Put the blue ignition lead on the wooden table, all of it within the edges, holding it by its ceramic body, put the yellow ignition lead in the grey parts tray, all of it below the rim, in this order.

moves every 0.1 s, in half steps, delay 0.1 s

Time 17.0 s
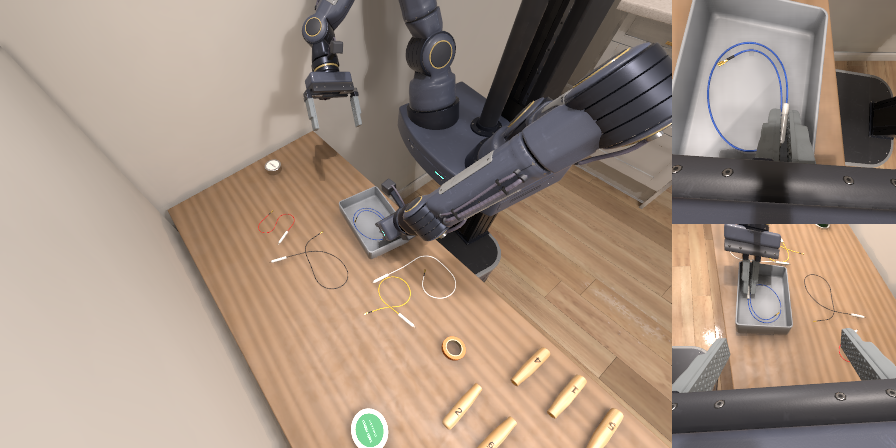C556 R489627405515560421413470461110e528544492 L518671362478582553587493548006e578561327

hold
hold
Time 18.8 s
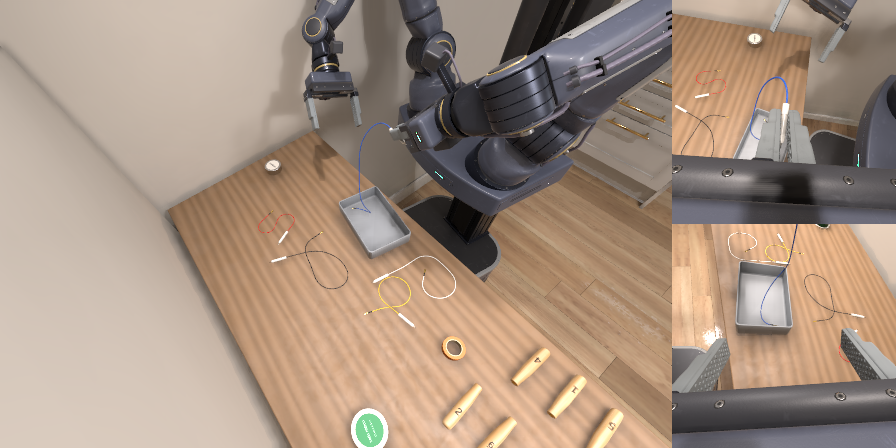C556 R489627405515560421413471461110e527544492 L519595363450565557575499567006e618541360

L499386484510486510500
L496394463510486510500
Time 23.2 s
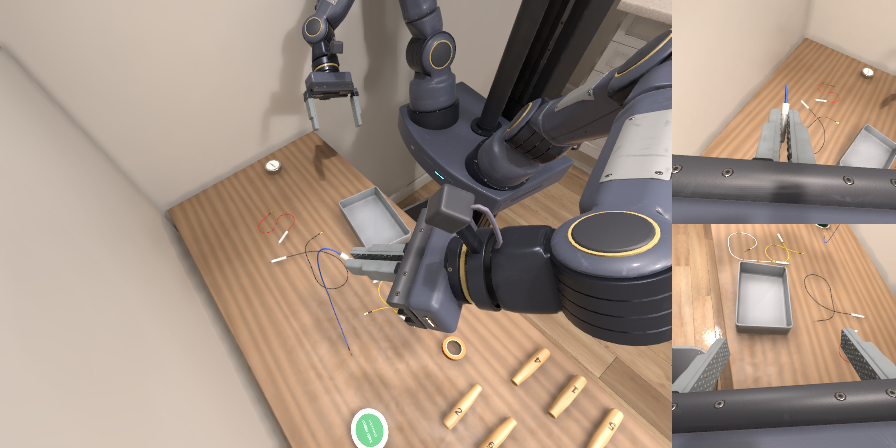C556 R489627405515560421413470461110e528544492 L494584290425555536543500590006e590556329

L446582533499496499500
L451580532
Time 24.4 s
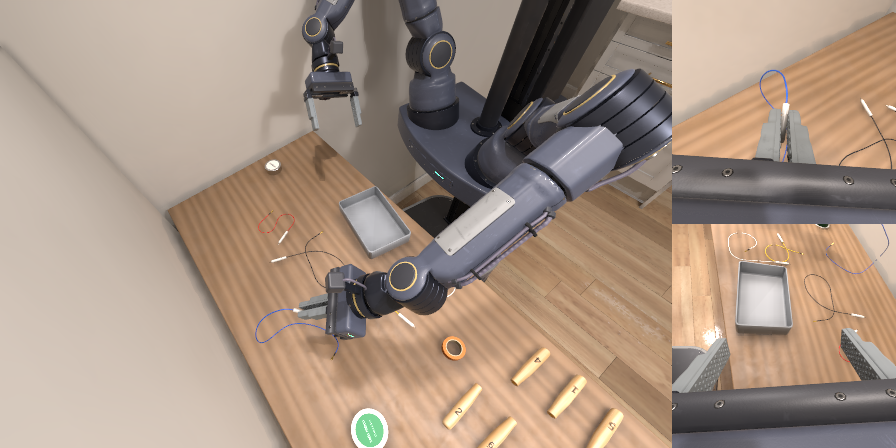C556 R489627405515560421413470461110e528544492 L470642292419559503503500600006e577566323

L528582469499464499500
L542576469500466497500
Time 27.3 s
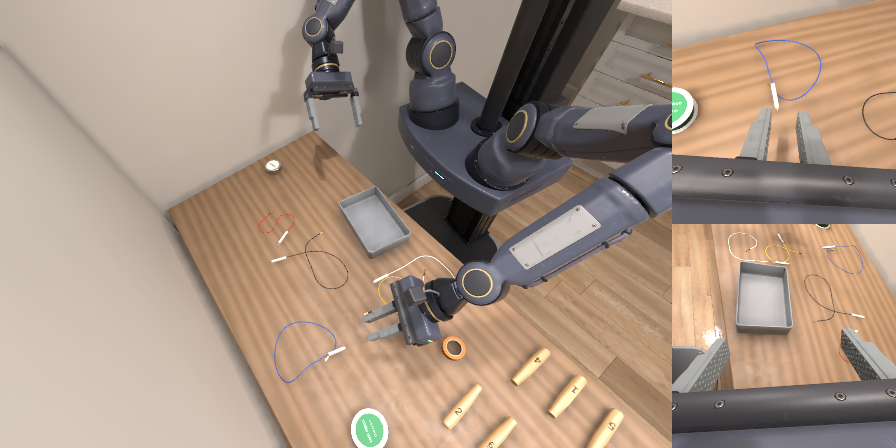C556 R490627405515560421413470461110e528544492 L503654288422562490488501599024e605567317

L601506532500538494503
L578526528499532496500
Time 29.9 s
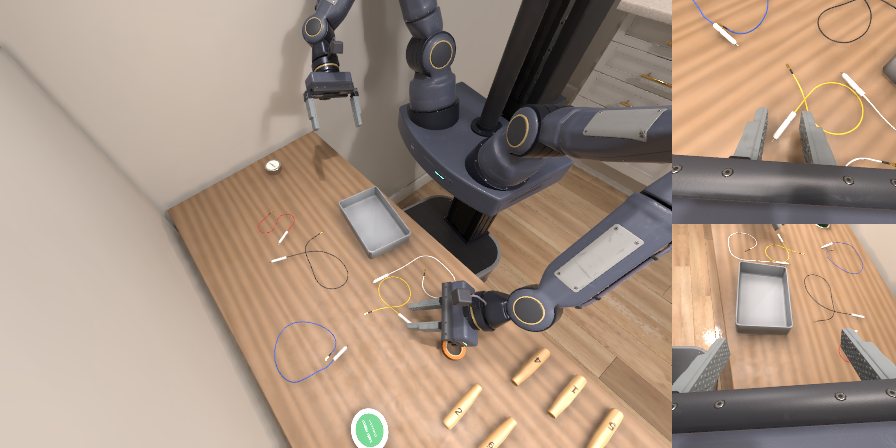C556 R490627405515560421413470461110e528544492 L523665296425564515520500598031e613570316

hold
hold
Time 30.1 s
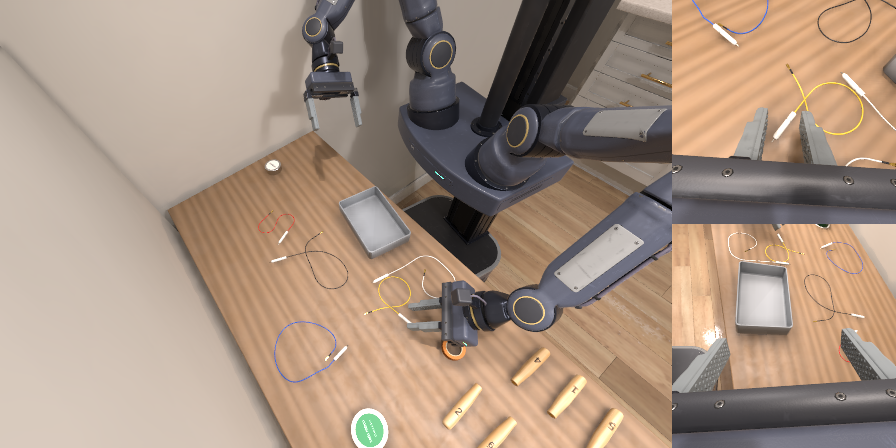C556 R490627405515560421413470461110e528544492 L523665296425564515520500598031e613570316

hold
hold
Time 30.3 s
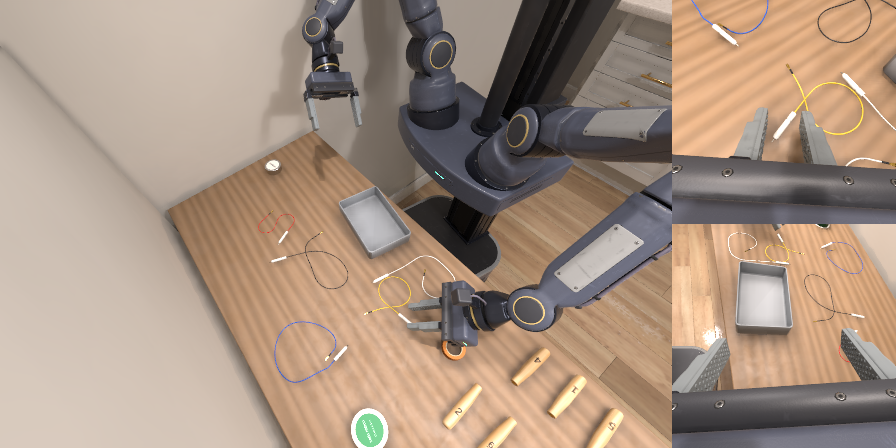C556 R490627405515560421413470461110e528544492 L523665296425564515520500598031e613570316

hold
hold
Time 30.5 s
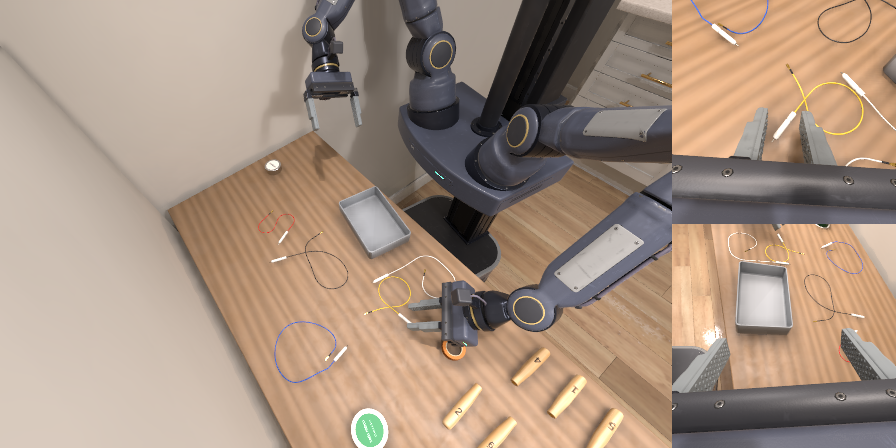C556 R490627405515560421413470461110e528544492 L523665296425564515520500598031e613570316

hold
hold
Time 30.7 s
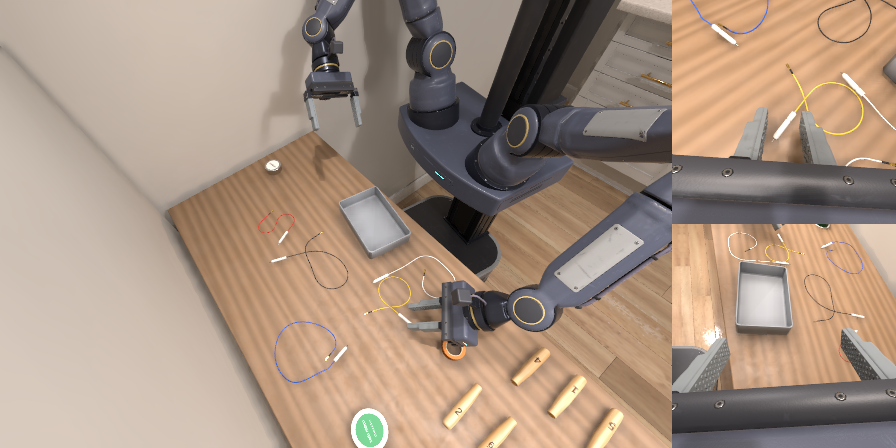C556 R490627405515560421413470461110e528544492 L523665296425564515520500598031e613570316

hold
hold
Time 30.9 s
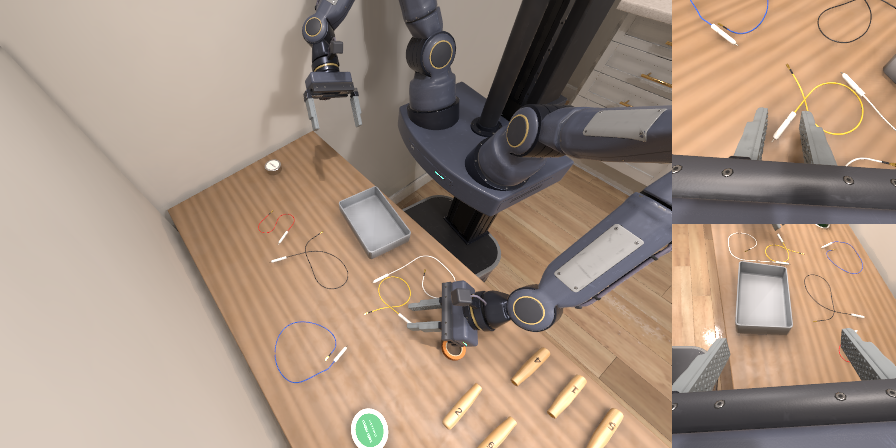C556 R490627405515560421413470461110e528544492 L523665296425564515520500598031e613570316

hold
hold
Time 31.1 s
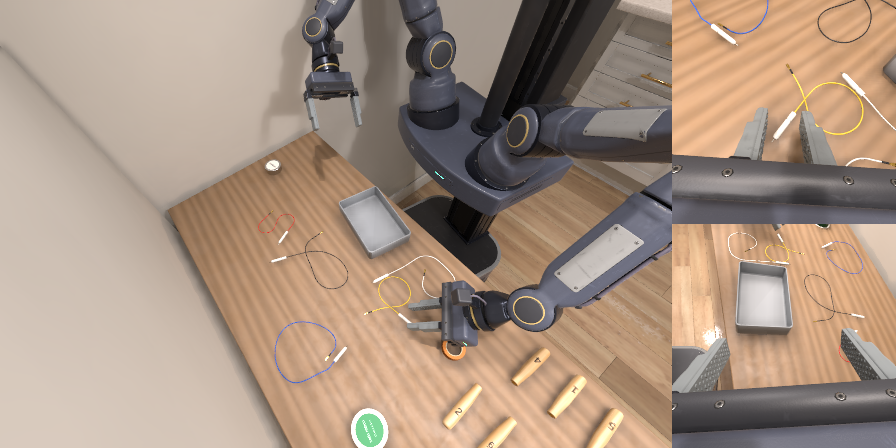C556 R490627405515560421413470461110e528544492 L523665296425564515520500598031e613570316

hold
hold
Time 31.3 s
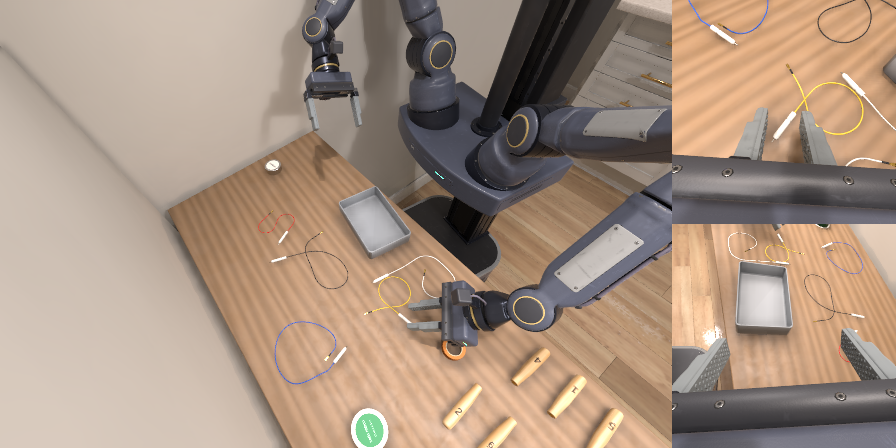C556 R490627405515560421413470461110e528544492 L523665296425564515520500598031e613570316

hold
hold
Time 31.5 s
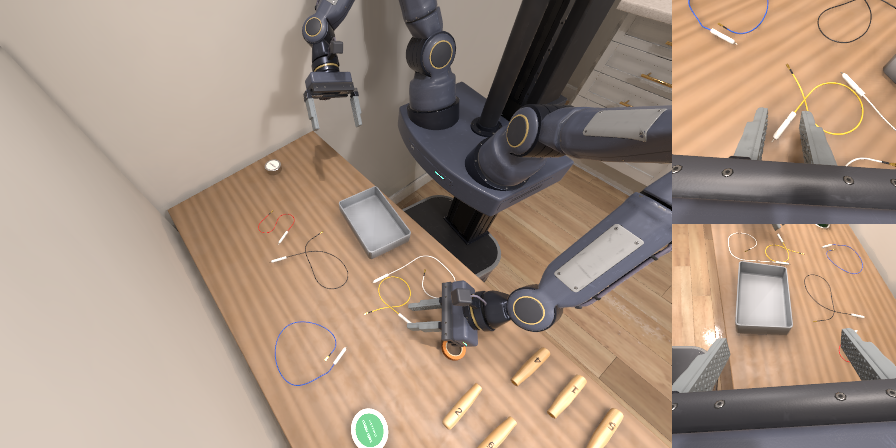C556 R490627405515560421413470461110e528544492 L523665296425564515520500598031e613570316

hold
hold
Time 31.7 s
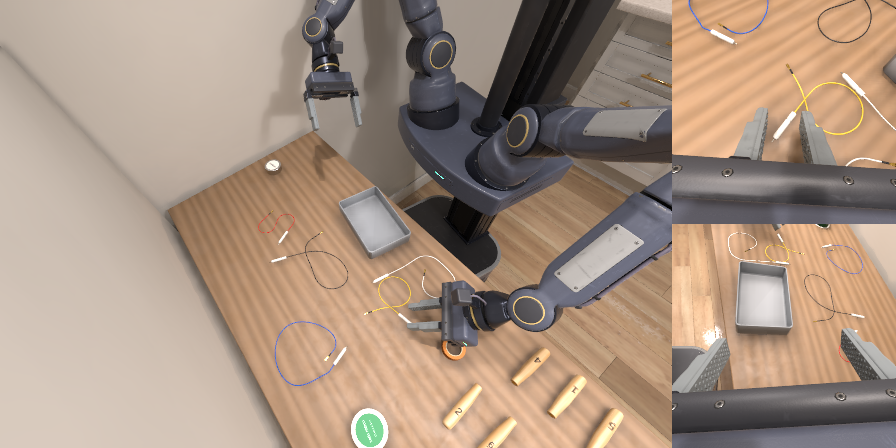C556 R490627405515560421413470461110e528544492 L523665296425564515520500598031e613570316

hold
hold
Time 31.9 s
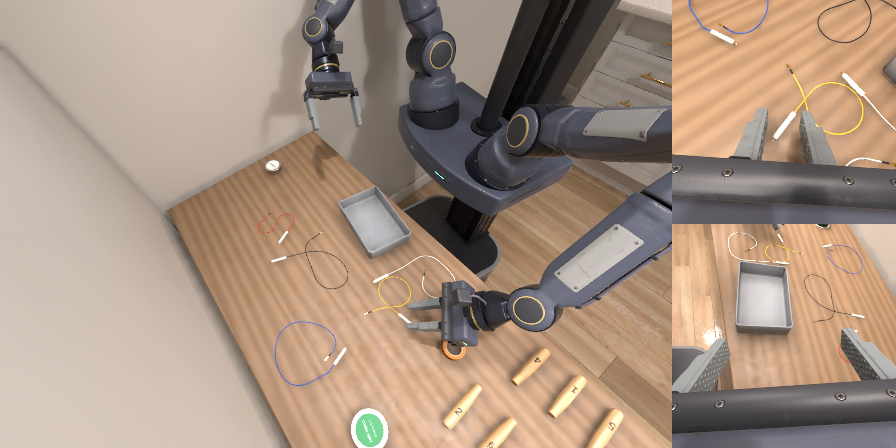C556 R490627405515560421413470461110e528544492 L523665296425564515520500598031e613570316

hold
hold
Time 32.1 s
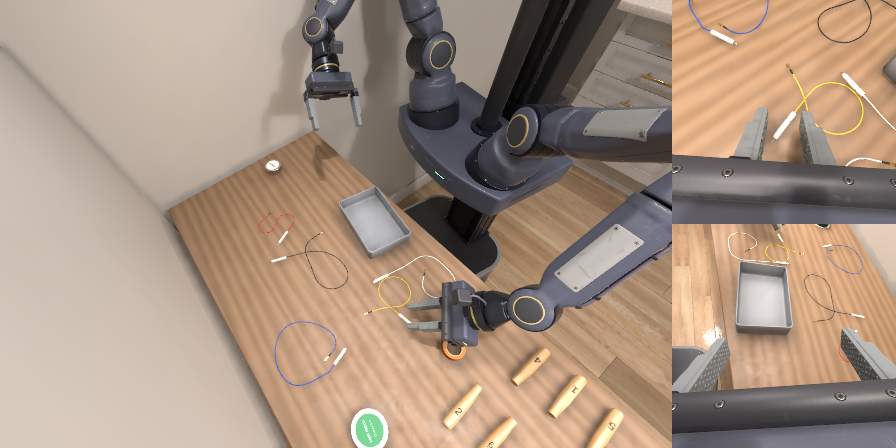C556 R490627405515560421413470461110e528544492 L523665296425564515520500598031e613570316

hold
hold
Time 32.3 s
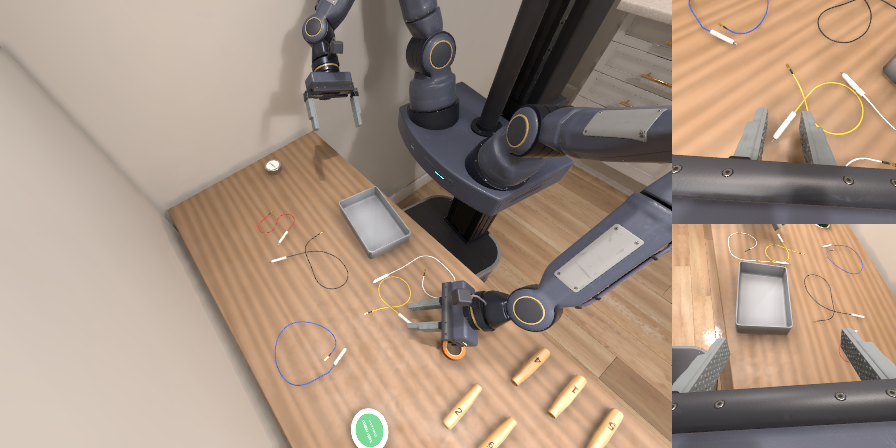C556 R490627405515560421413470461110e528544492 L523665296425564515520500598031e613570316

hold
hold
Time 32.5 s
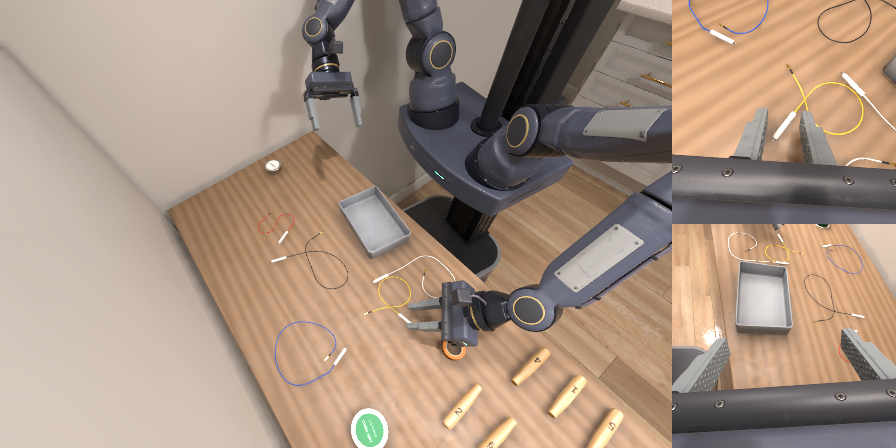C556 R490627405515560421413470461110e528544492 L523665296425564515520500598031e613570316

hold
hold
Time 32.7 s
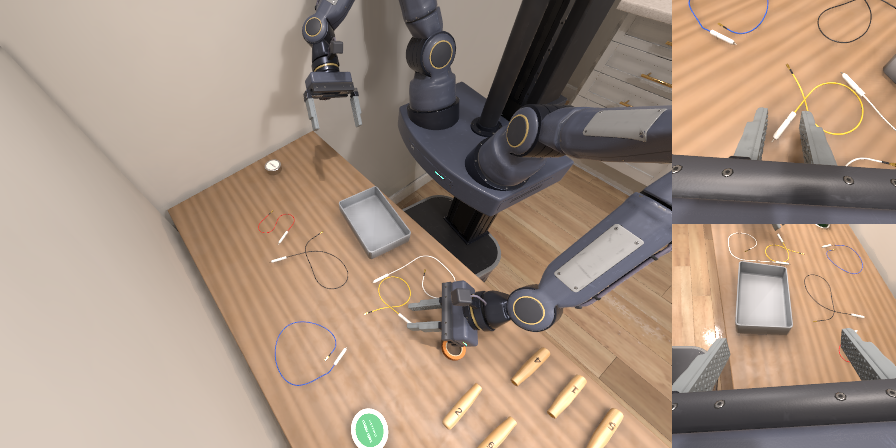C556 R490627405515560421413470461110e528544492 L523665296425564515520500598031e613570316

hold
hold
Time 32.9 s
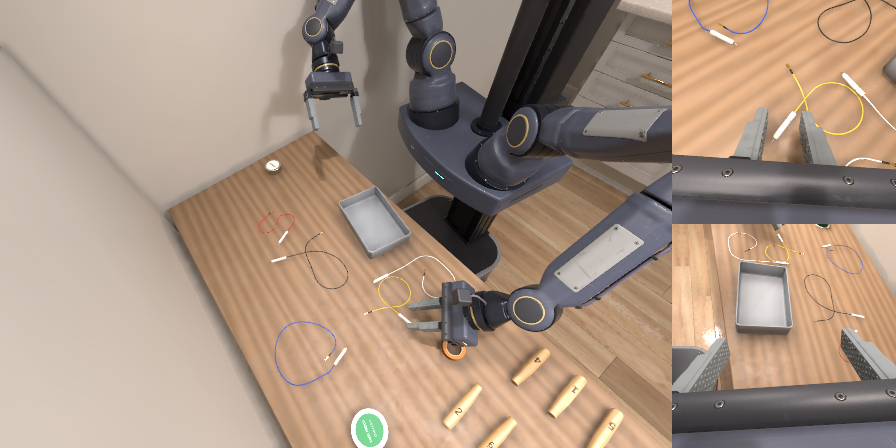C556 R490627405515560421413470461110e528544492 L523665296425564515520500598031e613570316

hold
hold
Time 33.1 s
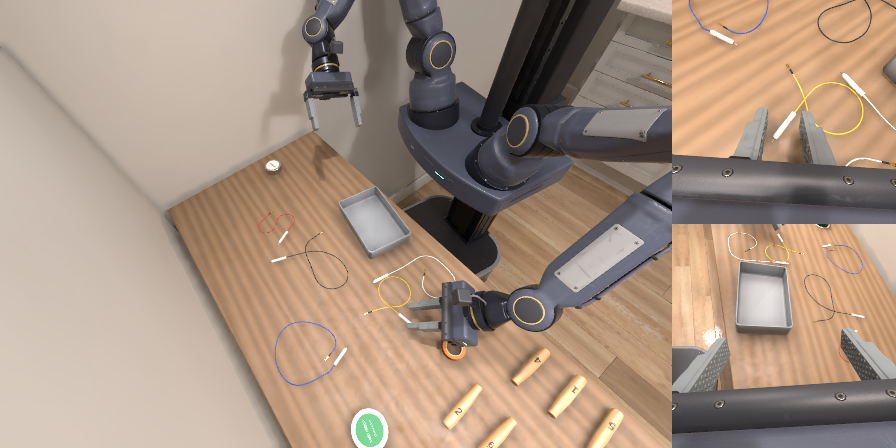C556 R490627405515560421413470461110e528544492 L523665296425564515520500598031e613570316

hold
hold
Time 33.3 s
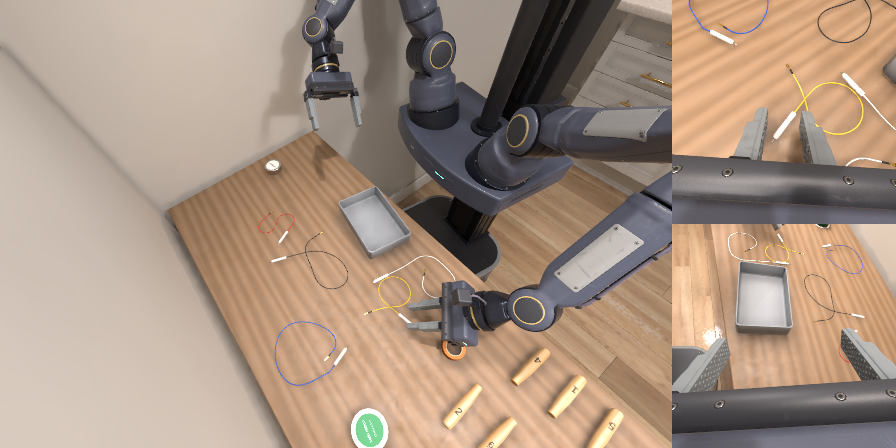C556 R490627405515560421413470461110e528544492 L523665296425564515520500598031e613570316

hold
hold
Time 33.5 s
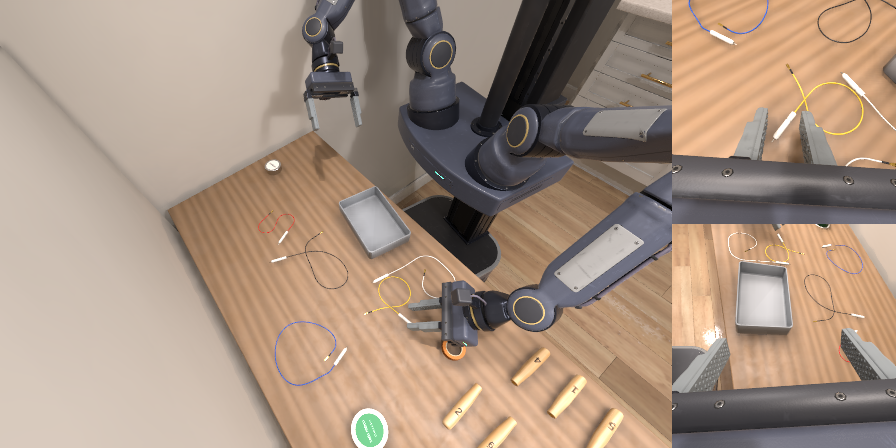C556 R490627405515560421413470461110e528544492 L523665296425564515520500598031e613570316

hold
hold
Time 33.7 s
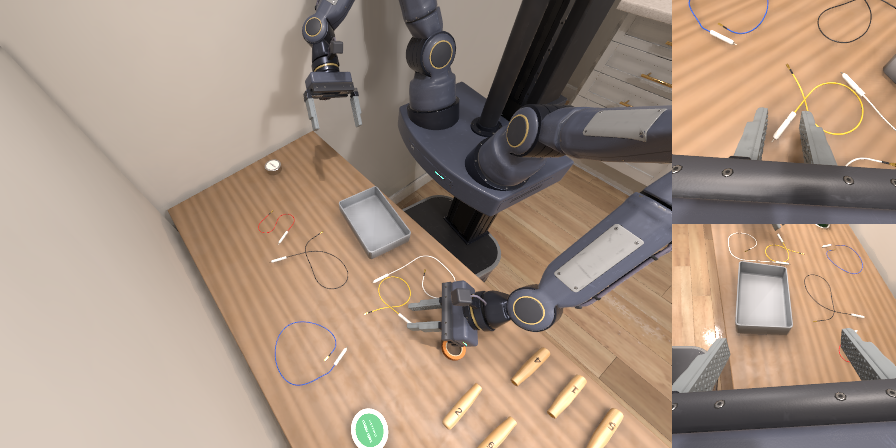C556 R490627405515560421413470461110e528544492 L523665296425564515520500598031e613570316

hold
hold
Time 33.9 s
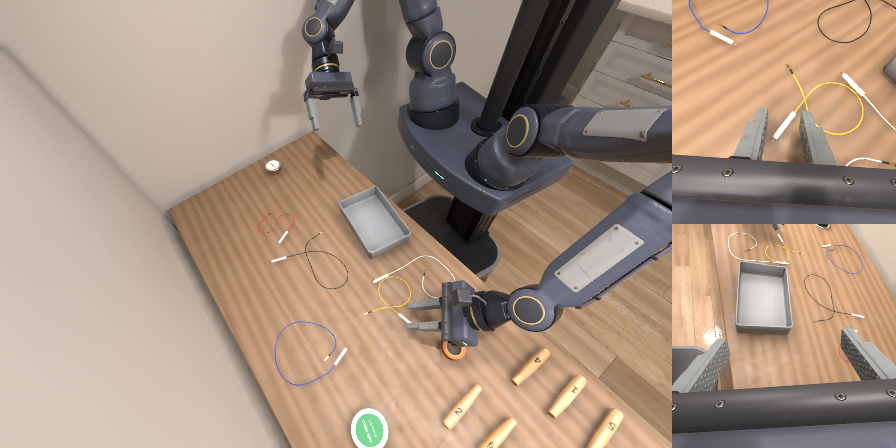C556 R490627405515560421413470461110e528544492 L523665296425564515520500598031e613570316

hold
hold
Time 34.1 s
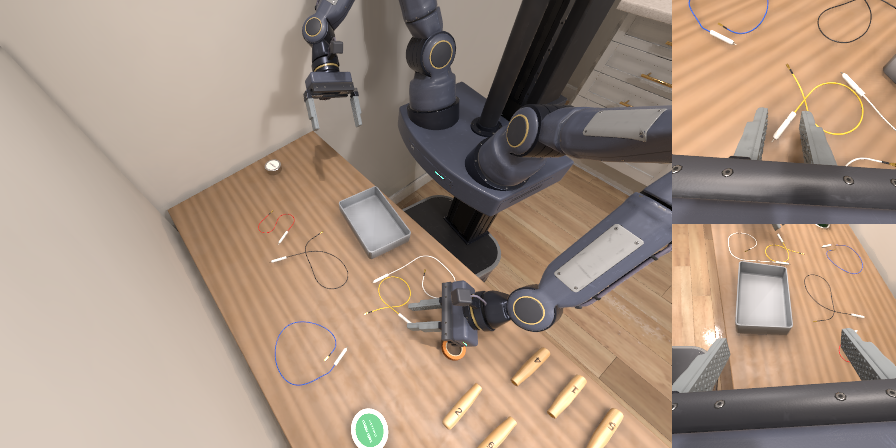C556 R490627405515560421413470461110e528544492 L523665296425564515520500598031e613570316

hold
hold
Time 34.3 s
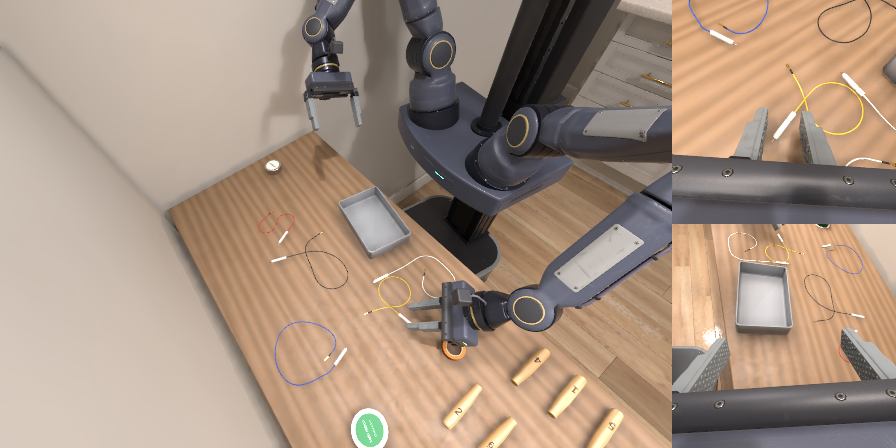C556 R490627405515560421413470461110e528544492 L523665296425564515520500598031e613570316

hold
hold
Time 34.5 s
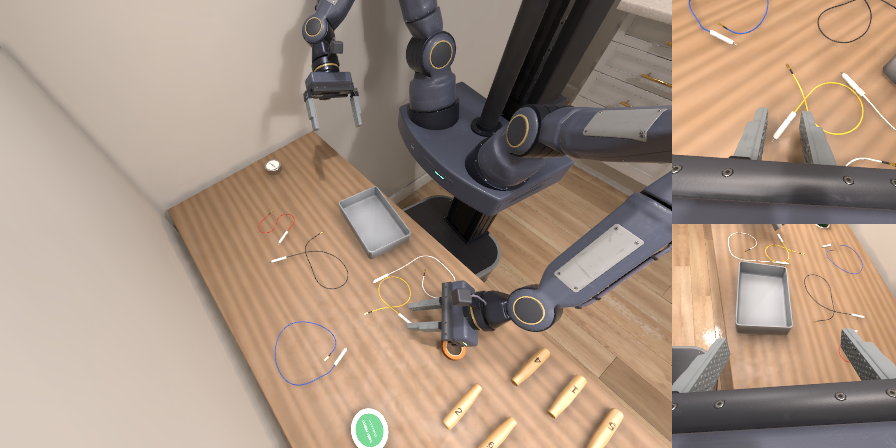C556 R490627405515560421413470461110e528544492 L523665296425564515520500598031e613570316

hold
hold
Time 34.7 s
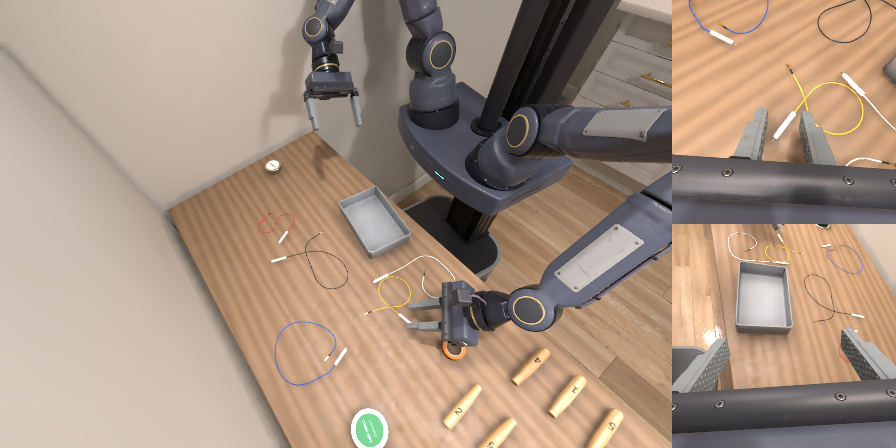C556 R490627405515560421413470461110e528544492 L523665296425564515520500598031e613570316

L499500501
L493508504
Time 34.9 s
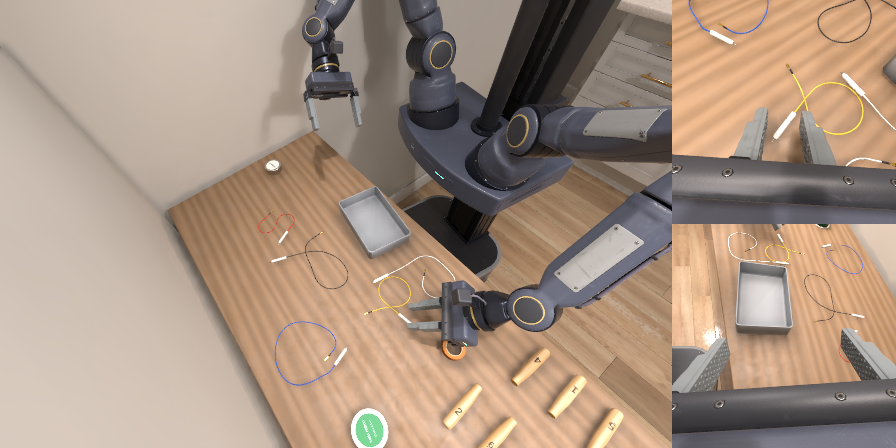C556 R490627405515560421413470461110e528544492 L523665296425564515520500598031e613570316

L487520507
L486524508500498500500
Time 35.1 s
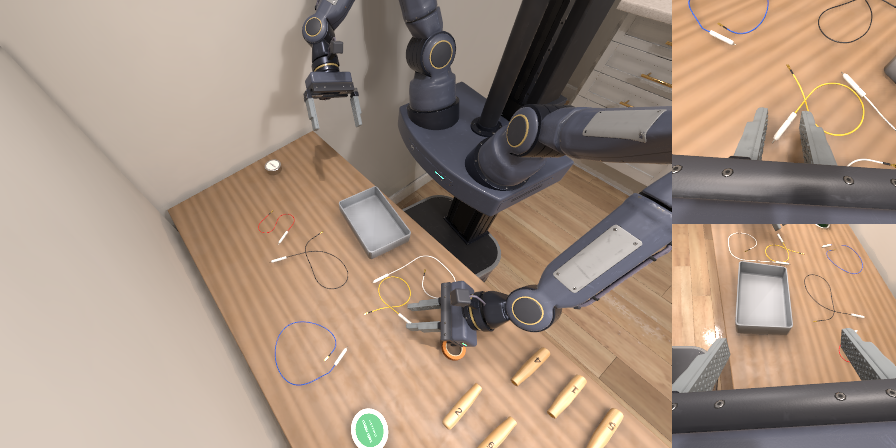C556 R490627405515560421413470461110e528544492 L523666296425564515520500598031e612570315

L488524508
L494520505
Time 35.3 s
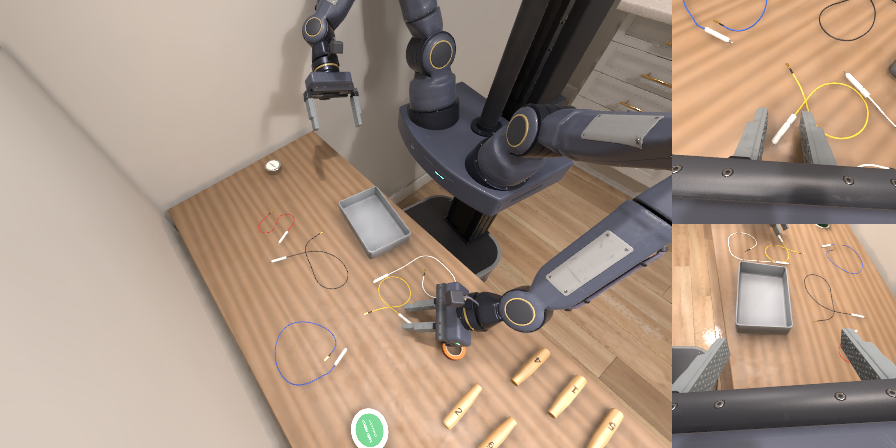C556 R489627405515560421413470461110e528544492 L521668297425564515520500598031e612573313

L500518503
L501510501
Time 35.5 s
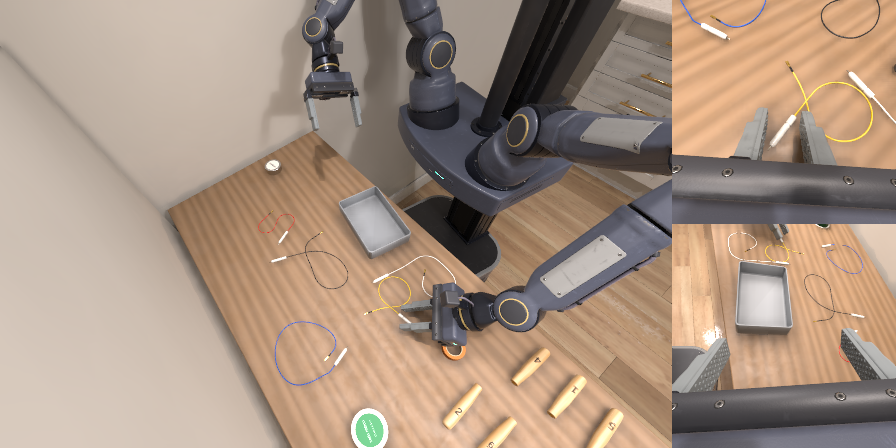C556 R489627405515560421413470461110e528544492 L520670298425564514519500598031e611575312

hold
hold
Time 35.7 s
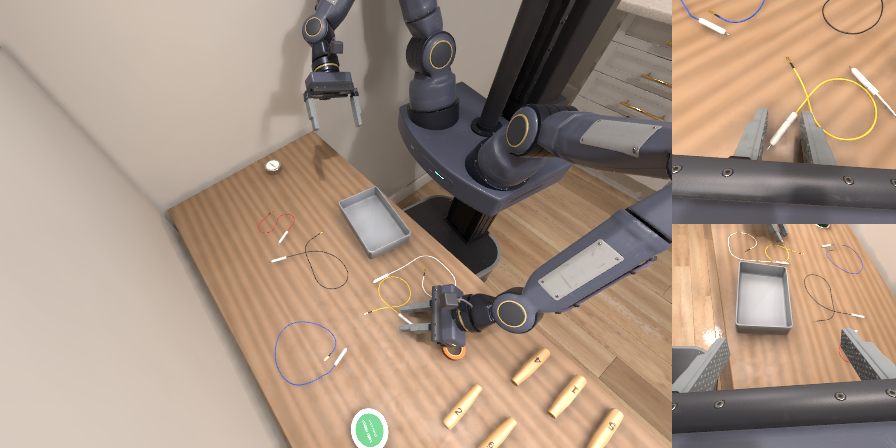C556 R490627405515560421413470461110e528544492 L520672298425564514519500598031e611576311

L501498501500500500469
hold
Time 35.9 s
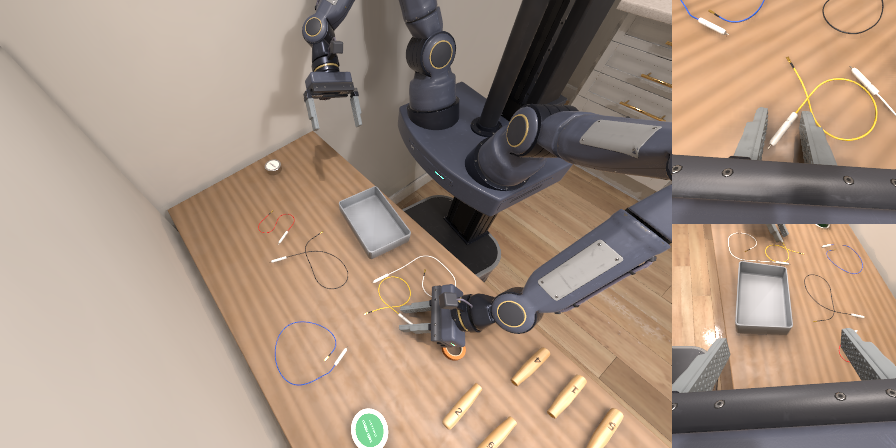C556 R490627405515560421413470461110e528544492 L520672298425564514519500598031e611576311

hold
hold
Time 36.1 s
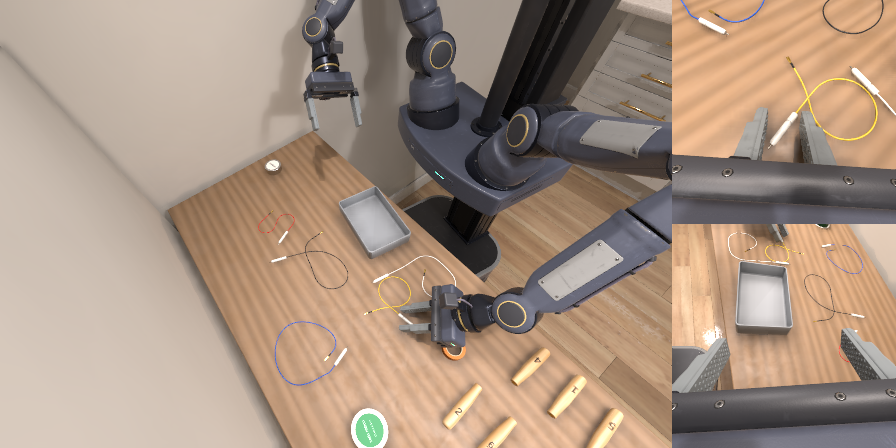C556 R490627405515560421413470461110e528544492 L520672297425564514519500598031e611576311

hold
hold
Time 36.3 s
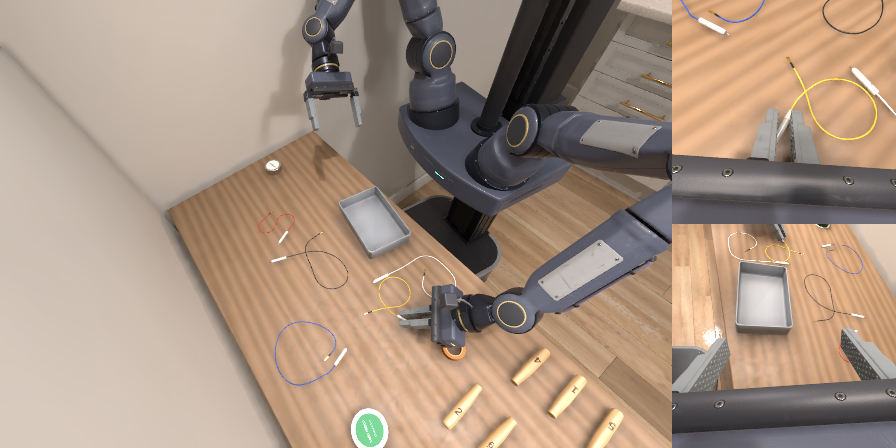C556 R490627405515560421413470461110e528544492 L520672297425564515519500598007e611576311

hold
hold
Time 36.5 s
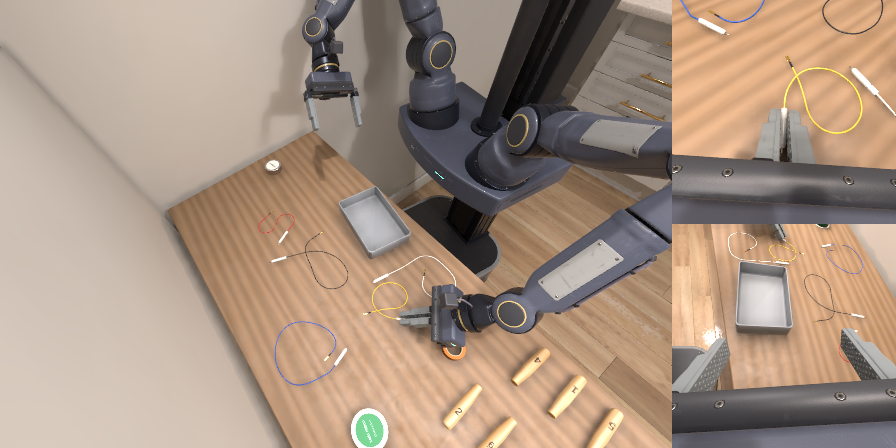C556 R490627405515560421413470461110e528544492 L520672297425564514519500598006e611576311

L501472501e505484512
L501444501
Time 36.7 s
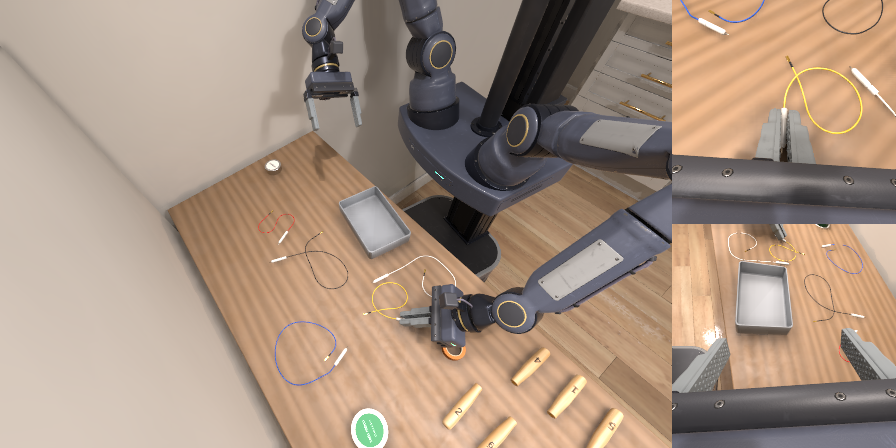C556 R489627405515560421413470461110e528544492 L520672297425564514519500598006e611576311

L501414504500504500500
L498398507501508501500
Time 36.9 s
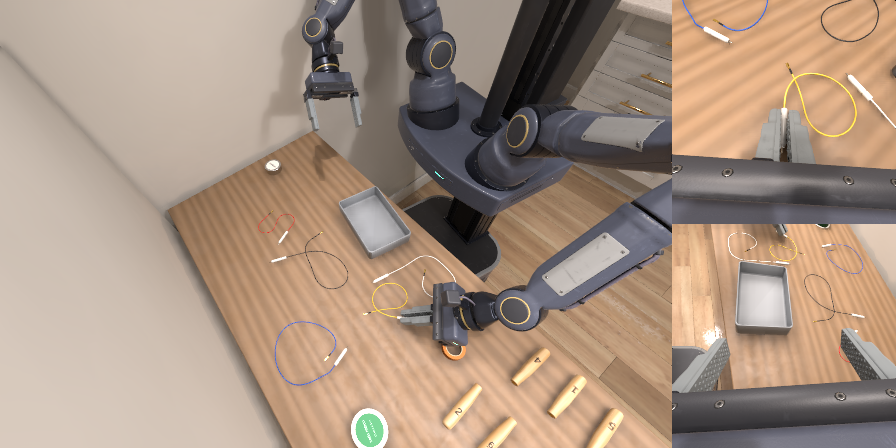C556 R490627405515560421413471461110e528544492 L520667297425564514519500598006e612572314

L500388508501514501500
L501384510501518501500
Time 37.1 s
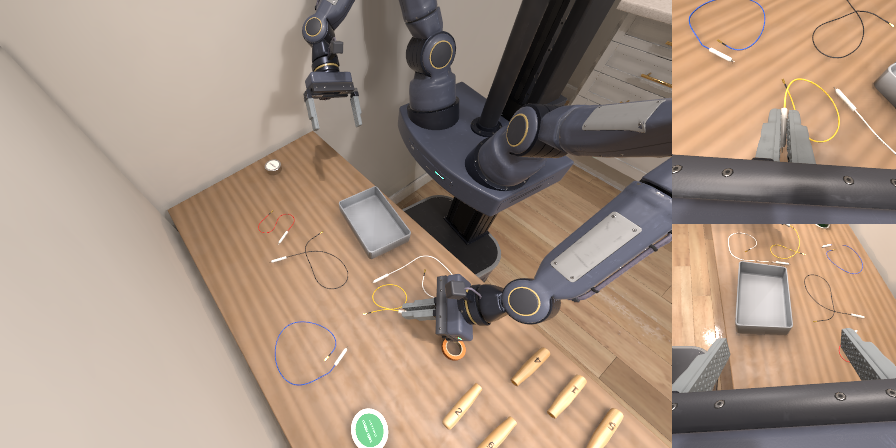C556 R490627405515560421413470461110e528544492 L520657298425564516521500598006e611565319

L500388511501518501500
L500388511500518503500
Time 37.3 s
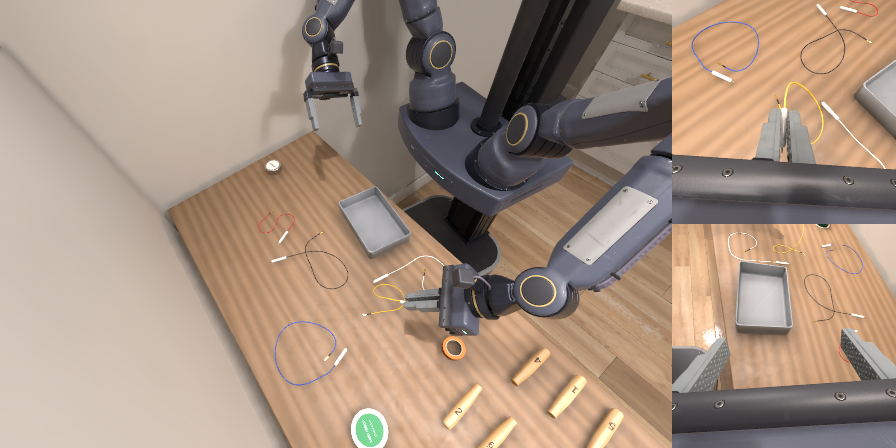C556 R489627405515560421413470461110e528544492 L520645299426564521527500596006e611559325

L500386511500520503500
L500386511501520501500
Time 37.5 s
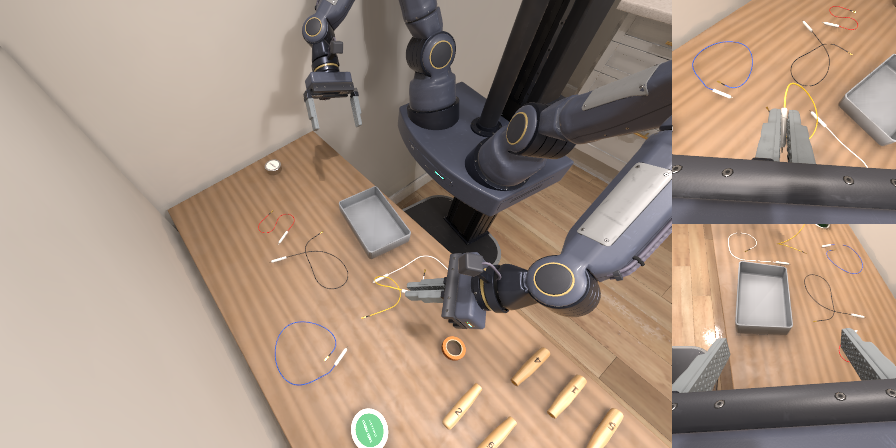C556 R489627405515560421413470461110e528544492 L520633300427564526533500594006e611554330

L500386511501520501500
L501388513501520501500
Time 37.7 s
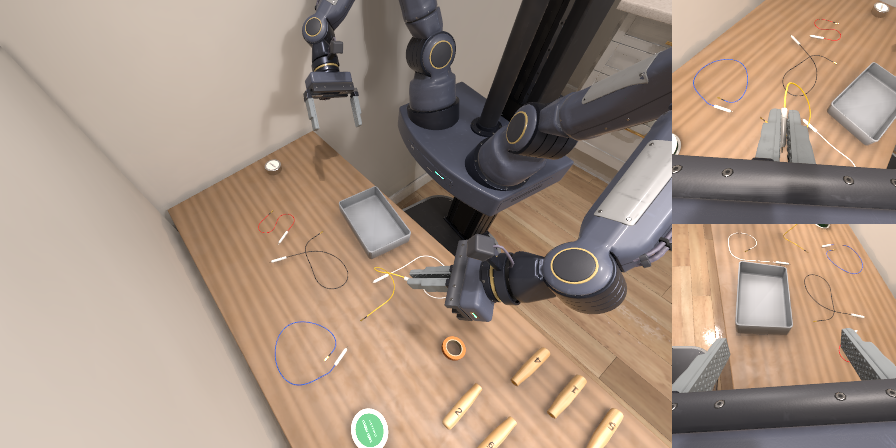C556 R489627405515560421413470461110e528544492 L520622301429563531540500592006e611552334

L499388517503520503500e503494509
L499392525503522503500
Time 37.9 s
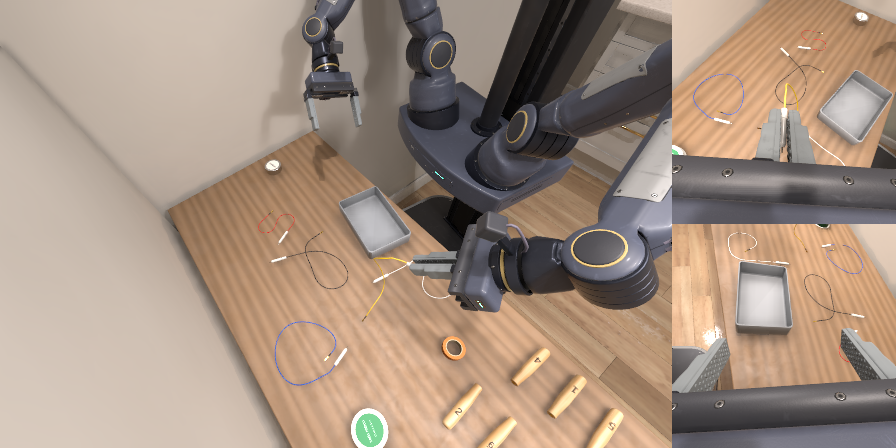C556 R489627405515560421413470461110e528544492 L520610302431563536546500589006e610550336

L500400541501526501500
L498410562500530503500
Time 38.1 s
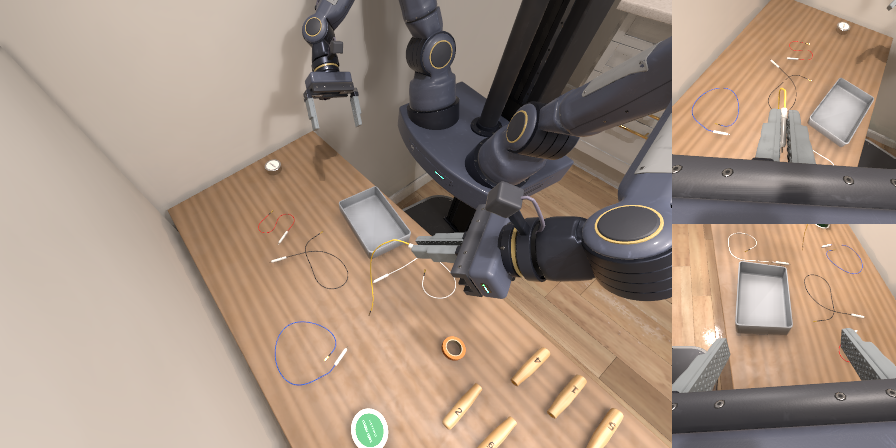C556 R489627405515560421413470461110e528544492 L520599304434562542553499585006e611550337

L495440583500532503500
L493466599501534501500
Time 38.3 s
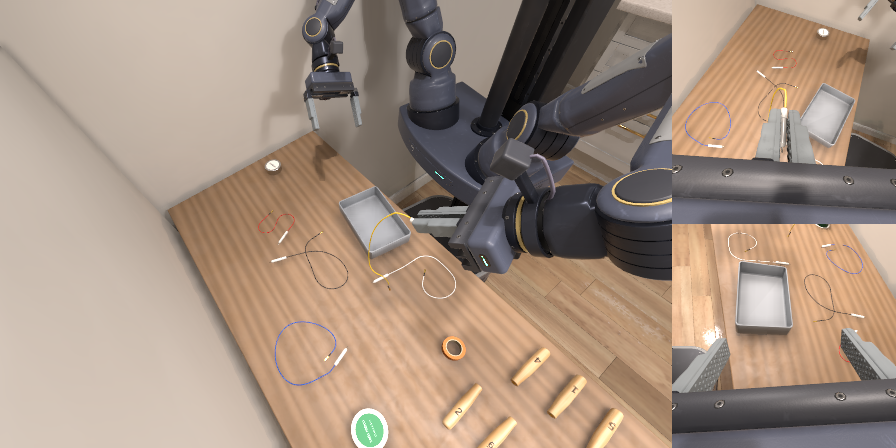C556 R489627405515560421413470461110e528544492 L519589310438562549562500579006e610549338

L495488603501534499500
L495496600500532500500
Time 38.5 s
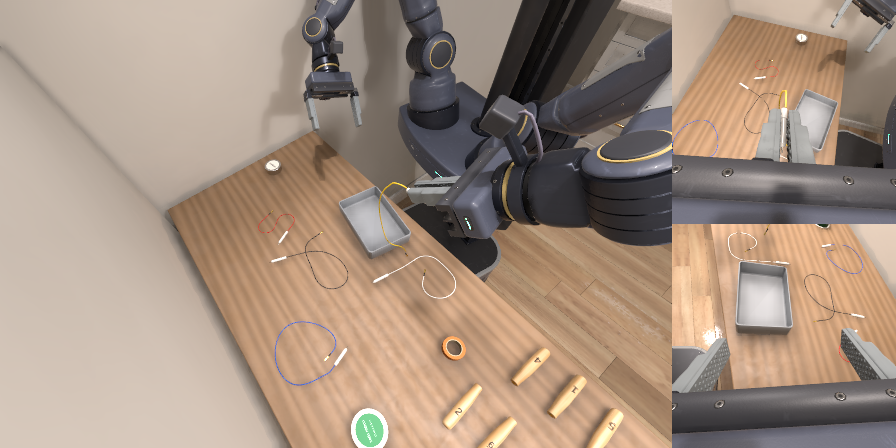C556 R490627405515560421413470461110e528544492 L519585320444561556571500571006e610548340

L498500583501526501500
L499500558501518501500
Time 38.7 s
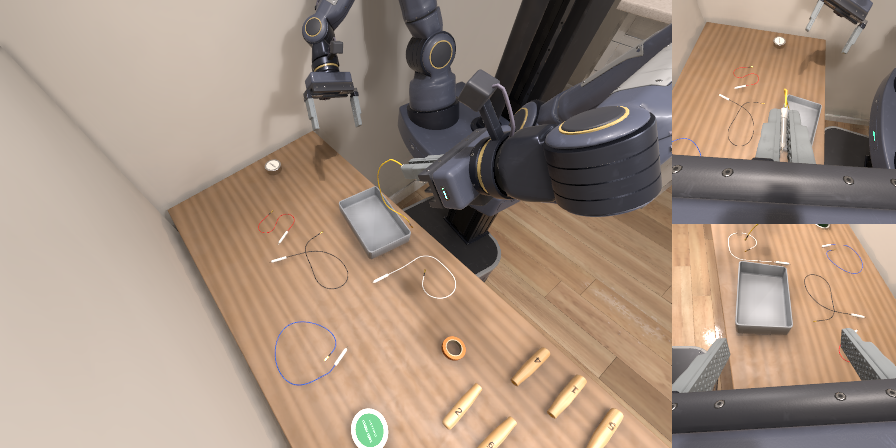C556 R489627405515560421413471461110e528544492 L518585330451562562578500562006e609547341

L500500530
L501500510
